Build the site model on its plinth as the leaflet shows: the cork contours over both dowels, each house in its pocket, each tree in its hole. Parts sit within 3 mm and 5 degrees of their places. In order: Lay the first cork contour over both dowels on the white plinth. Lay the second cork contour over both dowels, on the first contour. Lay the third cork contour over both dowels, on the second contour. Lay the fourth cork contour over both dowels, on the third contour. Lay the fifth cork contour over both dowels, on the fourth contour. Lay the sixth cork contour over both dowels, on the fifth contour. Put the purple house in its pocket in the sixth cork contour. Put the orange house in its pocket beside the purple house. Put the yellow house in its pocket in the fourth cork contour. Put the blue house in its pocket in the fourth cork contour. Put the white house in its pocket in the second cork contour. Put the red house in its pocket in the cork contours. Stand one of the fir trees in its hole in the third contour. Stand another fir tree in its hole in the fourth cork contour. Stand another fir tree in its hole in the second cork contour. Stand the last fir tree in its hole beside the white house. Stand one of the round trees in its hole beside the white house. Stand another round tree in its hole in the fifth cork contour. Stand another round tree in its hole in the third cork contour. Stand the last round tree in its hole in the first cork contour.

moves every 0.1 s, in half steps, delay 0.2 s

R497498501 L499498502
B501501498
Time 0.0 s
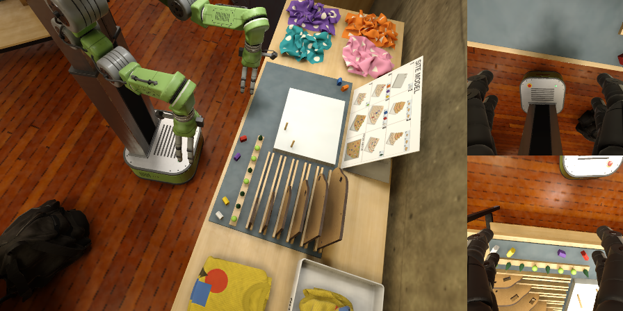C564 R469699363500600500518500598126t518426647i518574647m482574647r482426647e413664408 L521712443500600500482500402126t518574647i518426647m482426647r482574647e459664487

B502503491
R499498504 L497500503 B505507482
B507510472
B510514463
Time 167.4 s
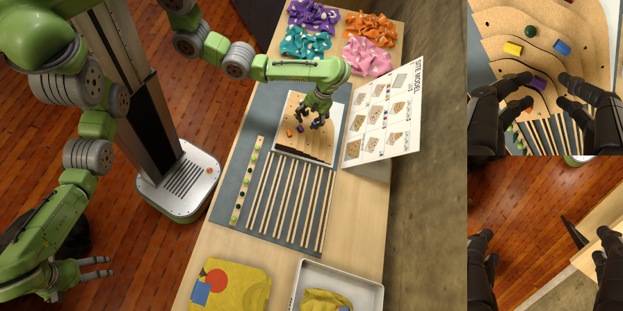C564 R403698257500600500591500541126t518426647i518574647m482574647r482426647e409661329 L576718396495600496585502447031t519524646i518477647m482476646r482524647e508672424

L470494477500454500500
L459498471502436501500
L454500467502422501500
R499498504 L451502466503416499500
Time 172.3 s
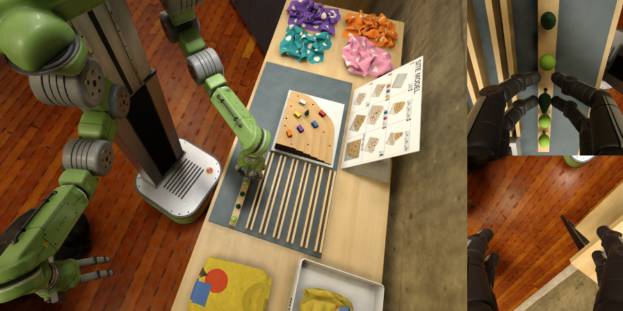C564 R403698257500600500591500541126t518426647i518574647m482574647r482426647e409661329 L521738351500600499404500528014t519515646i518486646m482484647r482516647e480670417

L592452541500442500500
L607456546500430500500r500499499
L616460551500426500500
L617462552500424500500
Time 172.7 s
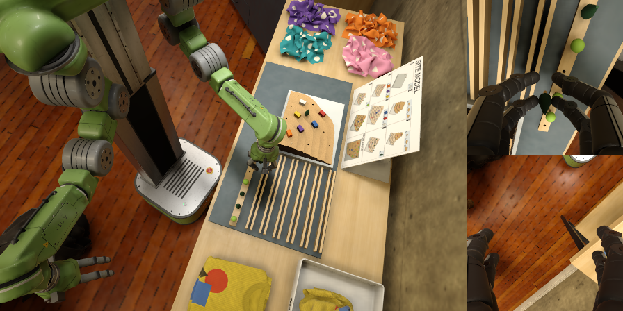C564 R403698257500600500591500541126t518426647i518574647m482574647r482426647e409661329 L536728357499600499400499496014t519515646i518485647m482484647r482517647e487664416

L617468552500424500500r500499500
L617478552501424498500
L612494550501428498500m500501499
L603510545501434498500
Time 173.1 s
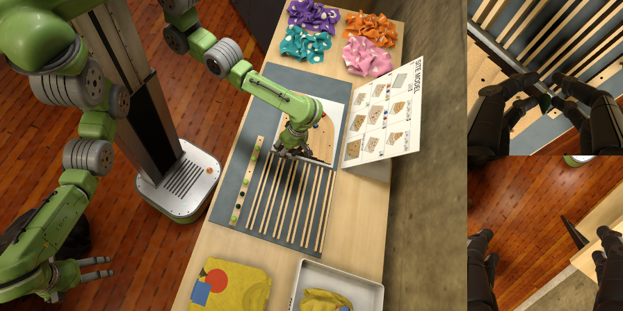C564 R403698257500600500591500541126t518426647i518574647m482574647r482426647e409661329 L560721367499600499417498445015t519515646i518485647m482484647r482516647e501657414

L583522536501446498500
L556528526501462498500
L529524514499480497500r500498500
L511516506m500501500
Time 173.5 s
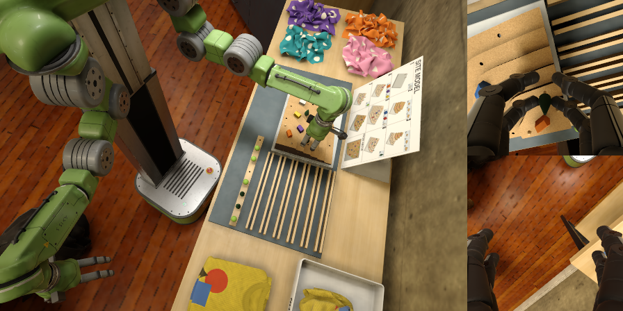C564 R403698257500600500591500541126t518426647i518574647m482574647r482426647e409661329 L580724375499600499448499415015t519515646i518485647m482484646r482516647e514655413

Lr500498499
L497502501501500498500
Lm500502500
hold
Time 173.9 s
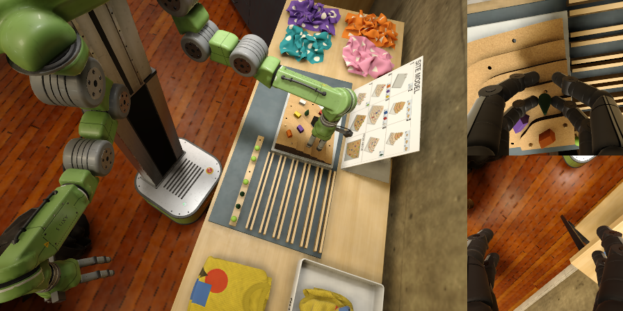C564 R403698257500600500591500541126t518426647i518574647m482574647r482426647e409661329 L583727376500600498453499412015t519515646i518485647m482484647r482515647e514655413

hold
hold
Lm500502499
L497498501501500498500
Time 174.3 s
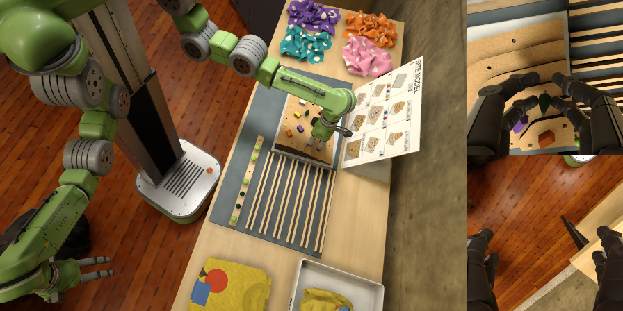C564 R403698257500600500591500541126t518426647i518574647m482574647r482426647e409661329 L583727376500600499453499412015t519515646i518485647m482484647r482516646e514656413

L496498501502500494500
L496500501505500493500e485516499
Re501500498 L493502502505500491500e484524498
L493502502505500493500
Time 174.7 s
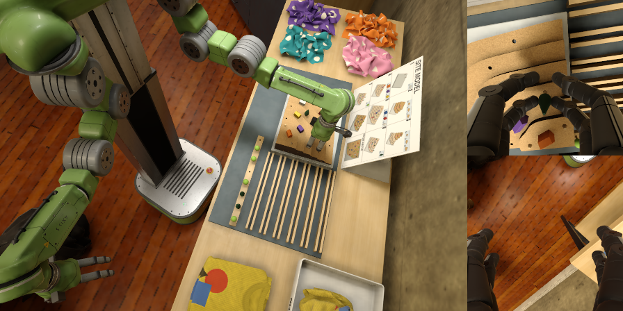C564 R403698257500600500591500541126t518426647i518574647m482574647r482426647e409661329 L582727376503600500453502412015t519515646i518485647m482484647r482516647e513657413

L495502502
hold
L499502504
hold
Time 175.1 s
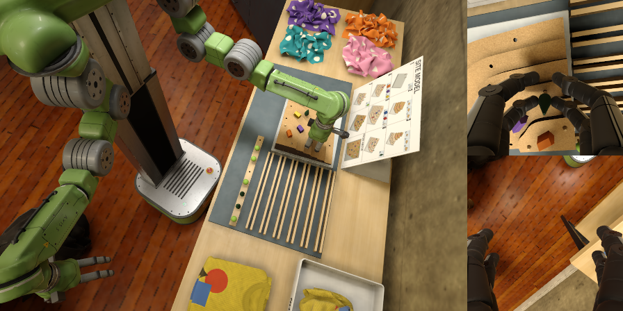C564 R403698257500600500591500541126t518426647i518574647m482574647r482426647e409661329 L581728376506600503453505412015t519515646i518485647m482484647r482516647e511659413

Lm500502499
hold
L499498502498500499500r500498500
L499500504496500501500
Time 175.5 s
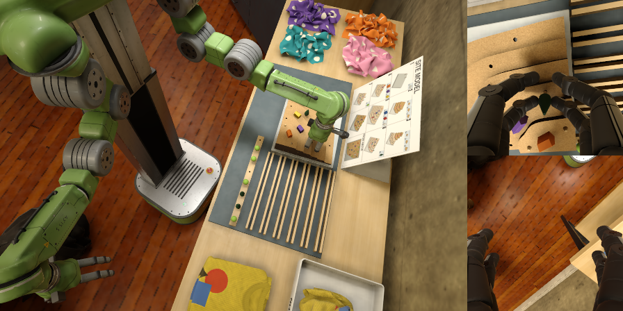C564 R403698257500600500591500541126t518426647i518574647m482574647r482426647e409661329 L581728376506600502453505412015t519515646i518485647m482485646r482516647e511659413

L498504506494500500500m500502500
L496506505496500501500
L494506504
L497502503
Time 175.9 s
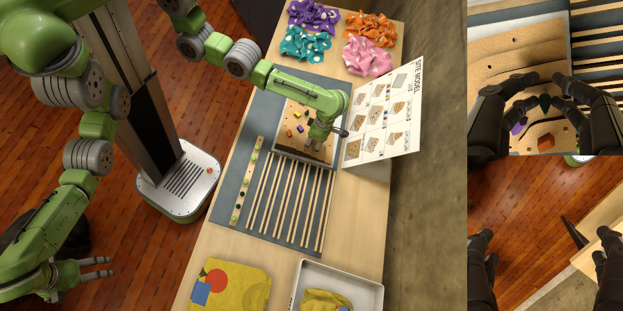C564 R403698257500600500591500541126t518426647i518574647m482574647r482426647e409661329 L581729377506600499453502412015t519515646i518485647m482484647r482516647e510660415

hold
hold
Lr500497499
L499500502
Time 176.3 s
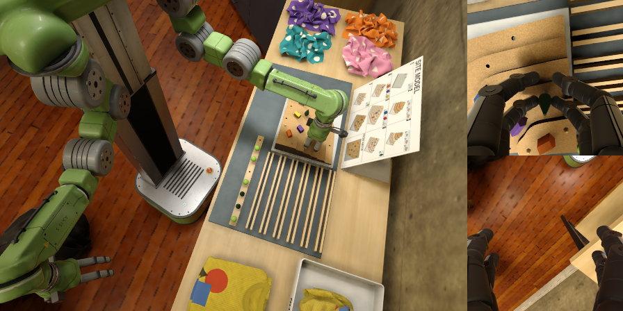C564 R403698257500600500591500541126t518426647i518574647m482574647r482426647e409661329 L581729377506600499453502412015t519515646i518485647m482485647r482516647e510661415

Re501498498 L501502503501500504500e513502494
L502504501502500507500e520500490
Re500498500 L502506501502500505500m500502499e516504491
L499506502501500503500e508506496
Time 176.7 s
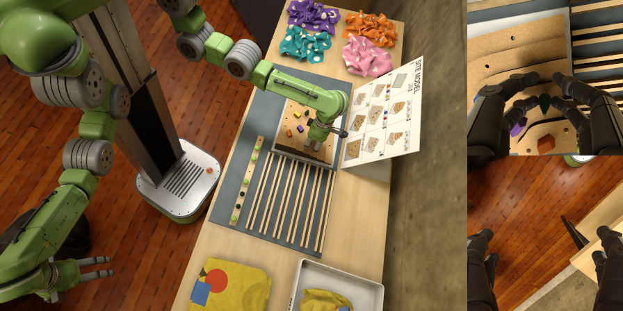C564 R403698257500600500591500541126t518426647i518574647m482574647r482426647e409661329 L581730377503600500453502412015t519515646i518485647m482484647r482516647e512661414

L499502502e503506499
Lr500498498e503502499
hold
hold
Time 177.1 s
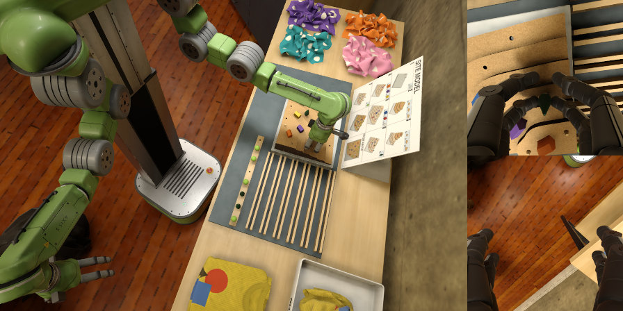C564 R403698257500600500591500541126t518426647i518574647m482574647r482426647e409661329 L581731377502600501453502412015t519515646i518485647m482484647r482515647e512662413

hold
Lt500503500i500496500m500498499r500501500
Lt500508500i500492500m500493499r500507500
Li500492500m500491500r500508500
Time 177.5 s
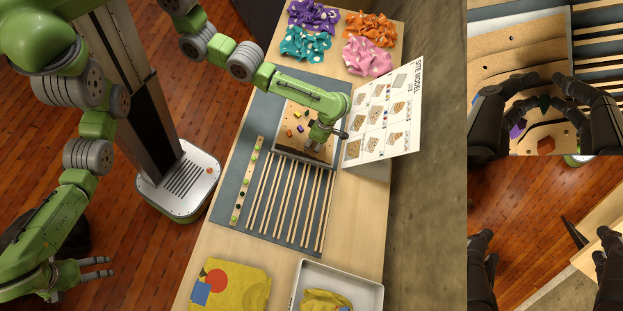C564 R403698257500600500591500541126t518426647i518574647m482574647r482426647e409661329 L581731377502600501453502412016t519516646i518484647m482484646r482516646e512662413

Lm500493501r500507501
Lm500497501r500503501
hold
hold
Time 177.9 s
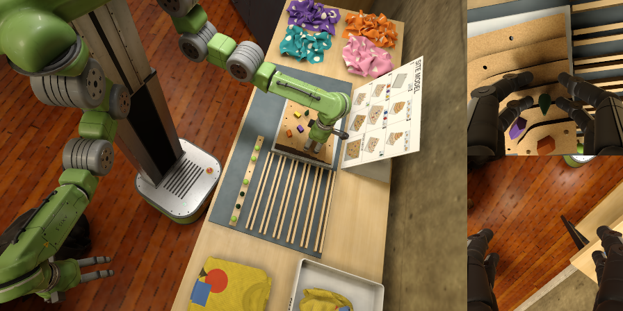C564 R403698257500600500591500541126t518426647i518574647m482574647r482426647e409661329 L581731377502600501453502412031t519523646i518477647m482476647r482523646e512662413

L499492502
L499482502
L497466501
L494452500500502500500
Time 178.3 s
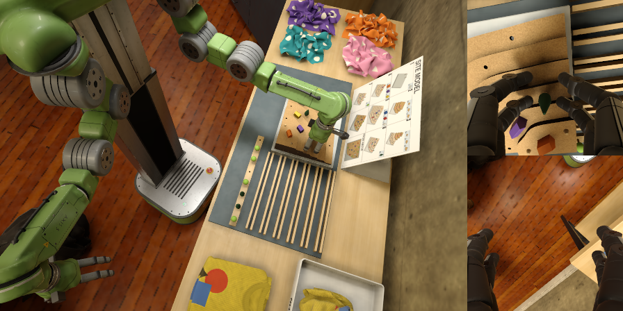C564 R403698257500600500591500541126t518426647i518574647m482574647r482426647e409661329 L582729377502600501453502412031t519523646i518476647m482476647r482524647e512661413

L479444488500512500500
L462448476500522500500
L436468458499536502500
L416486443499548502500e456510487
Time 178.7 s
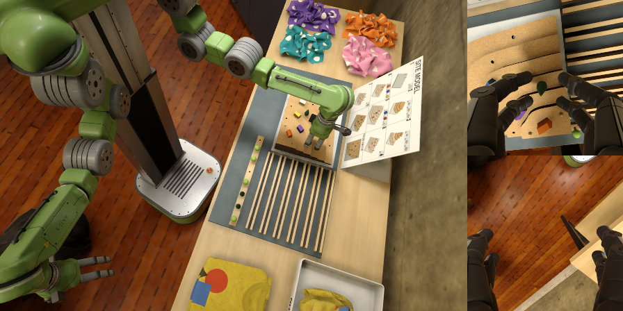C564 R403698257500600500591500541126t518426647i518574647m482574647r482426647e409661329 L578719374503600500446502416031t519523646i518476647m482476647r482524647e509657413

L403502432501554503500e450518485
L398508428501558503500e451518483
L394512427499560502500e454514481
L396512427499560502500e457514483
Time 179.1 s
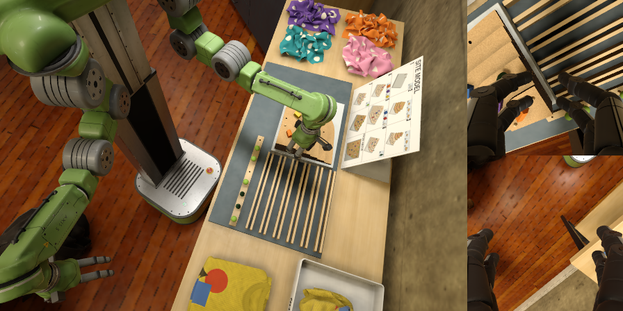C564 R403698257500600500591500541126t518426647i518574647m482574647r482426647e409661329 L559718360502600500419502441031t519523646i518476647m482476647r482524647e499660411

Re501500498 L396512427499560502500e461514478
L398516428501560503500e466512475
Re500498500 L399526431501558503500e469516474
L403538432499556502500
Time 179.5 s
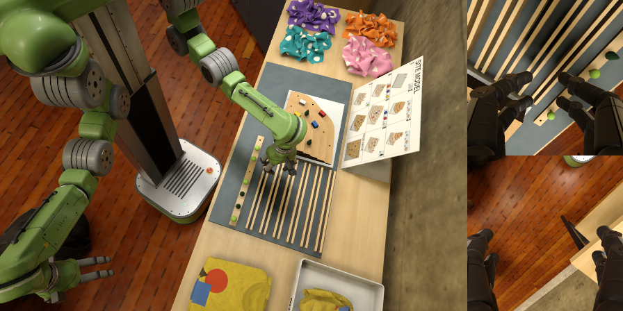C564 R403698257500600500591500541126t518426647i518574647m482574647r482426647e409661329 L537721345502600500402502480031t519523646i518476647m482476647r482524647e490663407

L410550436499552504500
L418558444499546502500
L435558456499538502500
L454550469497528501500
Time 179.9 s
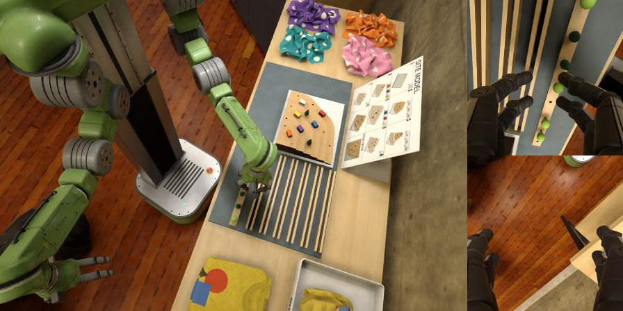C564 R403698257500600500591500541126t518426647i518574647m482574647r482426647e409661329 L518731331501600501402501518031t519523646i518476647m482476647r482524647e484667401

L474534484497514501500
L487518495497506501500
L497506501
hold
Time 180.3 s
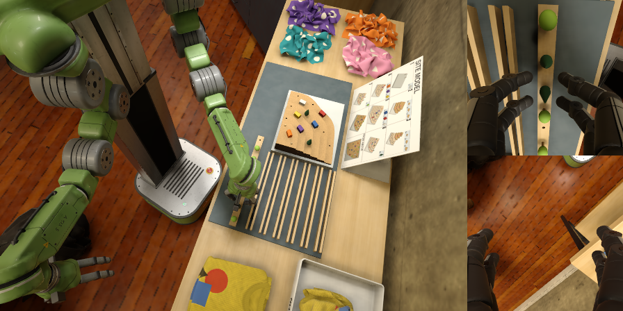C564 R403698257500600500591500541126t518426647i518574647m482574647r482426647e409661329 L511739327500600500405500531031t519523646i518476647m482476647r482524647e482670398

hold
hold
L501504503i500501500m500501500r500499500
L501508503t500496499i500506498m500506498r500494498
L501516503t500499500i500502500m500502500r500499500
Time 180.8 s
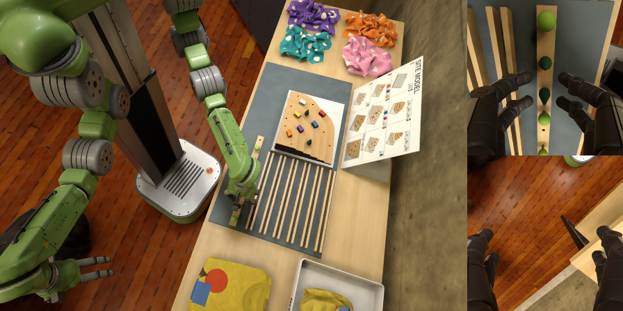C564 R403698257500600500591500541126t518426647i518574647m482574647r482426647e409661329 L512739327500600500405500531031t519523646i518476647m482476647r482524647e482671398

L501518503t500497499i500504499m500504499r500496499
L499518504t500501501i500498501m500499501r500502501
L499512504
L499506502
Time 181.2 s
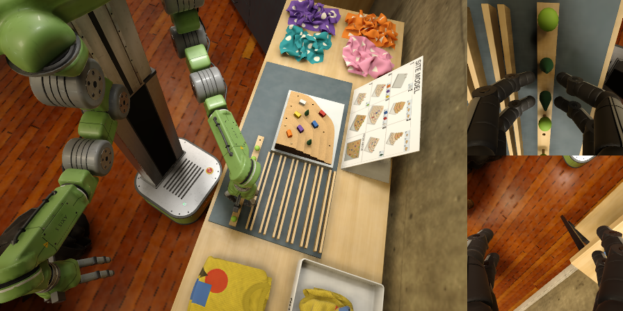C564 R403698257500600500591500541126t518426647i518574647m482574647r482426647e409661329 L512742327500600500405500531025t519521646i518480646m482480646r482520646e483672398

L499500502501500498500i500499500m500499500
hold
L499498504500500500500
hold
